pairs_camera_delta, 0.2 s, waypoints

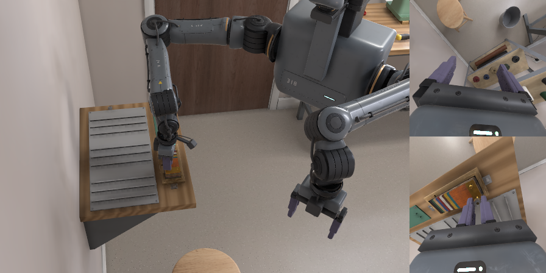R -131 98 1659, -5 70 71, -10 70 -70, 17. L 256 201 1112, -5 70 71, 83 42 -36, 94. Base. Camera 1331, 5 -70 -71

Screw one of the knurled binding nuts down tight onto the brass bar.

R: position x=+0 y=+4 z=+3 grip=-4 | base forward=+0 left=+0 turn_left=+0.0
